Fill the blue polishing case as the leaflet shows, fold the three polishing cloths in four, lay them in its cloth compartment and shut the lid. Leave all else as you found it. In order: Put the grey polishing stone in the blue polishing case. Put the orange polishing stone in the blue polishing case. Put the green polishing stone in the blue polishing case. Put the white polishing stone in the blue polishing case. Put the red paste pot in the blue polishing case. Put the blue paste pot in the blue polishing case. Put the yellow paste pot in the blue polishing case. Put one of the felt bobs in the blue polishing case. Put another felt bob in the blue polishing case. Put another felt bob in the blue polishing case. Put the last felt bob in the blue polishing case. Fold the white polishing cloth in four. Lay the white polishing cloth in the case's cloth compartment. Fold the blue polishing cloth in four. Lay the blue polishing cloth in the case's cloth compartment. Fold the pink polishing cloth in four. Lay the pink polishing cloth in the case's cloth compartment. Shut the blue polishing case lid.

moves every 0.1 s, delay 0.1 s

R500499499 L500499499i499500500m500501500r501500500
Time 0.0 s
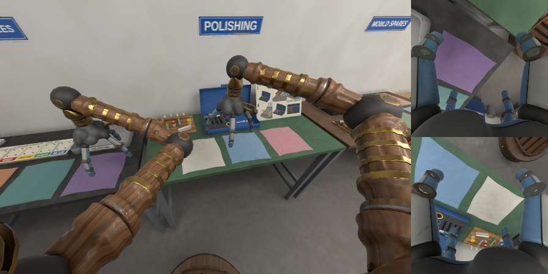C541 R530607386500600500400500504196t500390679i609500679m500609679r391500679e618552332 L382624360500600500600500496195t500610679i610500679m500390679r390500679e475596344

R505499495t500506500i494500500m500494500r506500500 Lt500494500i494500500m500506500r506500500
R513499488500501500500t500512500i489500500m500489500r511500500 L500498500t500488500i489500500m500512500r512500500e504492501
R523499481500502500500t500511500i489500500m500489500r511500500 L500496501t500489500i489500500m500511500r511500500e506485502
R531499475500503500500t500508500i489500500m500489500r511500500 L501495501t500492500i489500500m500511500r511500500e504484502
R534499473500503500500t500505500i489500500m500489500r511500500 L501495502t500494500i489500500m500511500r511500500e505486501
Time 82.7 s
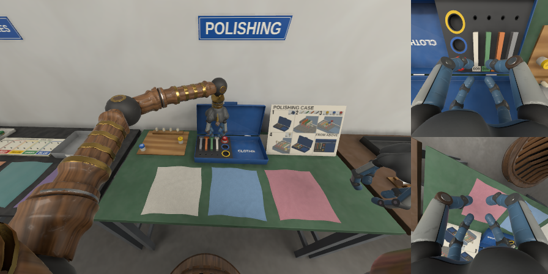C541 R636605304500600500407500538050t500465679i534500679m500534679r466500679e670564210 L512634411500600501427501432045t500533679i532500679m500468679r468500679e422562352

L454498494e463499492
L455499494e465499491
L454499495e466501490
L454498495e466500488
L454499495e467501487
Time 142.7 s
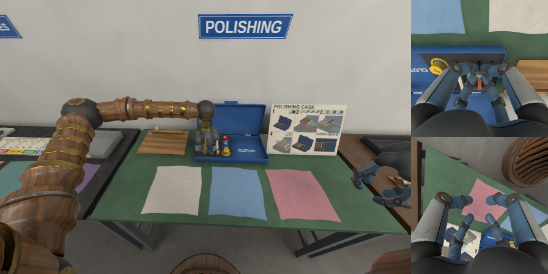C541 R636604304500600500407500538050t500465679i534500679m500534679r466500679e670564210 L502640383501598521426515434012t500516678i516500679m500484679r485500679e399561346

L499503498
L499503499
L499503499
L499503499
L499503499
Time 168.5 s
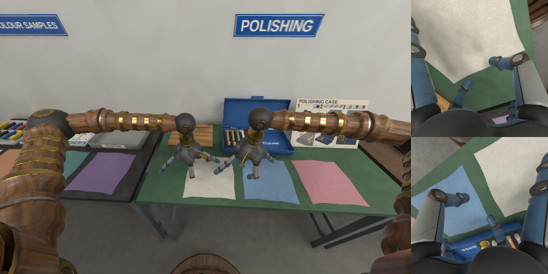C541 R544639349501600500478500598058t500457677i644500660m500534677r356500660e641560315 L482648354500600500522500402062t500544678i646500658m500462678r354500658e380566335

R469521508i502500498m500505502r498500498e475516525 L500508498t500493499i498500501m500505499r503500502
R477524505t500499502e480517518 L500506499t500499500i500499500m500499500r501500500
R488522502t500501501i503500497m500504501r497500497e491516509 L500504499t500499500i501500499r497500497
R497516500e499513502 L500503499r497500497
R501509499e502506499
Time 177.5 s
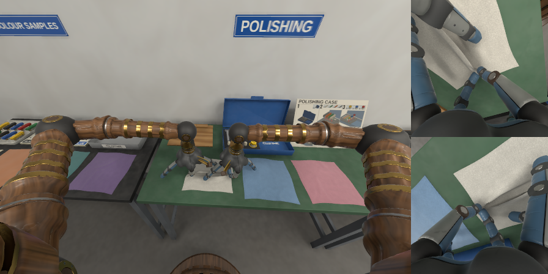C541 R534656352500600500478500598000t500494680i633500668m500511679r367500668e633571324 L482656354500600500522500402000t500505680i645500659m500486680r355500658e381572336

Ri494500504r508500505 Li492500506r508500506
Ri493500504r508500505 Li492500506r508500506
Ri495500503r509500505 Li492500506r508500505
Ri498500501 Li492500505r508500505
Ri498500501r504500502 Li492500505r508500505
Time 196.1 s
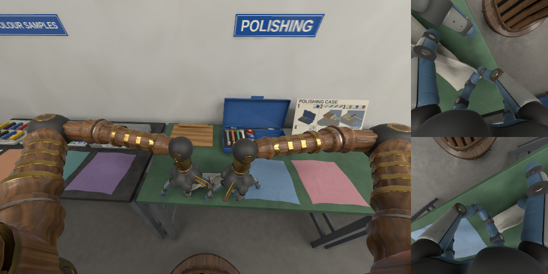C541 R533653324500600500478500598000t500493678i627500671m500510678r373500671e636569321 L481652327500600501522501402000t500506680i616500677m500488679r384500677e378569334

Ri503500498
Ri501500499r498500499
Ri501500499
R499499499t500501499m500498499
R499493499t500491501i505500497m500507501r496500497
R500485499t500477502i511500492m500524502r490500492
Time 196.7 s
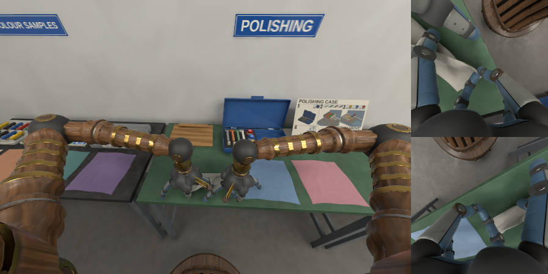C541 R533651324500600500478500598006t500488679i634500667m500513678r367500668e636569321 L481652326500600500522500402000t500506680i616500677m500488679r384500677e378570334

R502477500t500468501i513500490m500534501r486500489
R505473502t500473500i510500492m500529501 L500499498
R511475506t500483499i506500495e511483489
R518481510m500507500 L500499499
R522487513m500502500
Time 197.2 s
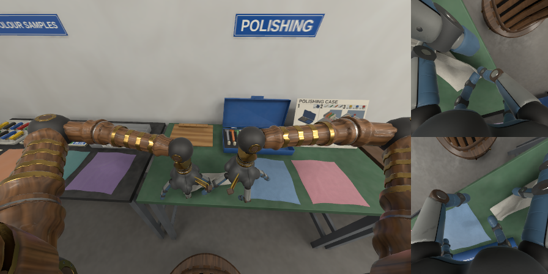C541 R538639327500600500478500598071t500455679i646500657m500545679r355500658e641560316 L481652326500600500522500402000t500506680i616500677m500488679r384500677e378569334

R524490515
R525491515t500501500m500499500
R525492514
R524492514e514495482
R524492515e511494484
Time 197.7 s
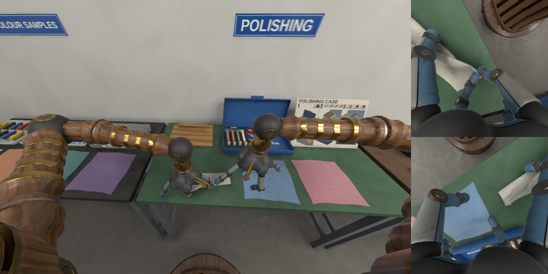C541 R551634335500600499478500598070t500456679i646500657m500545679r354500658e650559304 L481652326500600500522500402000t500506680i616500677m500488679r384500677e378569334

R523492513e510496485
R520493511e509498487
R515495508
R510496506
R505497503
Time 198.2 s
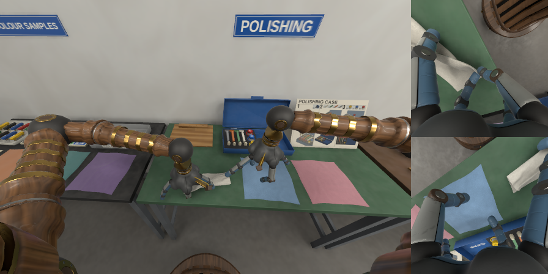C541 R561632342500600500478500598070t500456679i646500657m500545679r354500658e655558297 L481653326500600500522500402000t500506680i616500677m500488679r384500677e378570334

hold
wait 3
Lt500478485m500530480
Lt500486490i508500496m500522486r493500496
Lt500506498i520500488m500505495r481500489
Lt500515500i521500487m500492499r478500486
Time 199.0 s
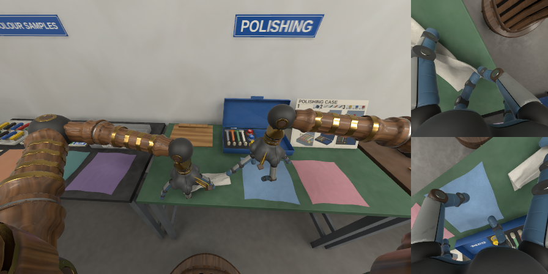C541 R562631342500600500478500598070t500456679i646500657m500545679r354500658e655558297 L481653326500600500522500402001t500510679i629500670m500489677r372500670e378570334

Lt500516500i516500489m500489501r483500489
Lt500511500i513500490m500488503r488500491
Lt500503500i509500493m500494502r492500494
Lr494500495
Lt500499500m501500500
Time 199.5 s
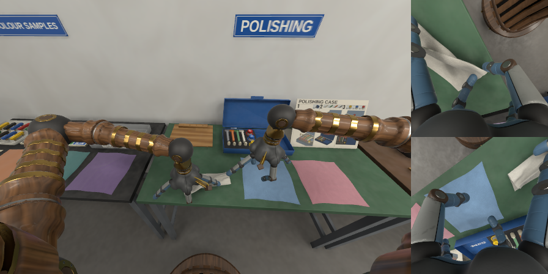C541 R562631342500600500478500598070t500456679i646500657m500545679r354500658e655558297 L481653326500600500522500402025t500522679i646500658m500478679r355500658e378570334

Lr499500499
hold
hold
L499492498t500503500m499497500
L499484497
L498476497
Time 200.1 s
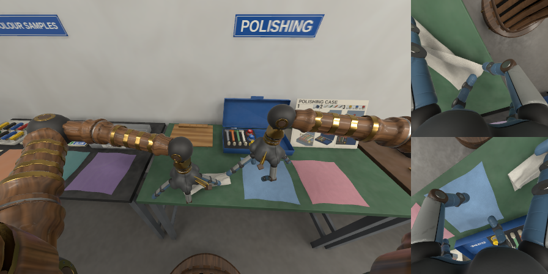C541 R562631342500600500478500598070t500456679i646500657m500545679r354500658e656558297 L481648326500600500522500402029t500525679i646500658m500476679r354500658e378568334

L494472498m500499500
L486476503
L479482509t500503500m500497500
L475487514t500508500m500492500e476491480
L474490515t500513500m500487500e476493479
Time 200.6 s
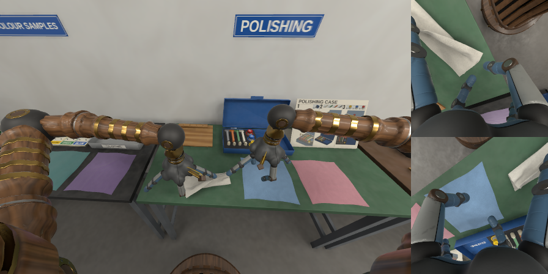C541 R562631342500600500478500598070t500456679i646500657m500545679r354500658e656558297 L473638329500600500521500402036t500528679i646500658m500472679r354500658e369561327

L474491515t500516500m500483500e477496479
L474492515t500512500e478496479
L474492516
L474492516
L473491515
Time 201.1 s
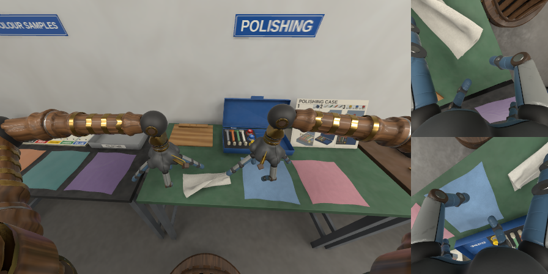C541 R562631342500600500478500598070t500456679i646500657m500545679r354500658e656557297 L457633339501600500521500402069t500545679i646500658m500456679r354500658e357559315

L474492515
L476492514
L479493512
L484495509e494496491
L489496506
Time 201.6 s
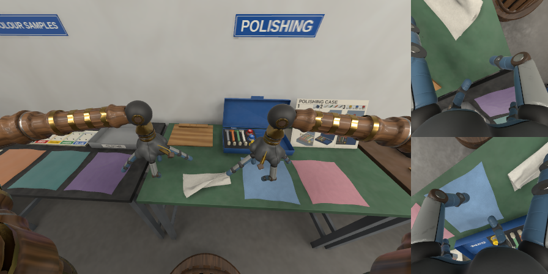C541 R562631342500600500478500598070t500456679i646500657m500545679r354500658e656557297 L446629346501600500521500402070t500545679i646500658m500456679r354500658e350558306

L494497503
hold
hold
hold
hold
R491500500t500503500m500497500
